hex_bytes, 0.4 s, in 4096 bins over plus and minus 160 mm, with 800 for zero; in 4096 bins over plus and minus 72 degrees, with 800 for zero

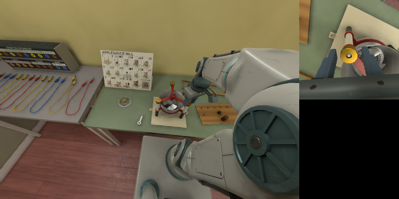R 217 453 307, 0 100 0, -92 0 -40, 43. Base. Camera 651, 0 81 59, 100 0 0

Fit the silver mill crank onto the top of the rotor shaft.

8008037F48038005159C8800800800
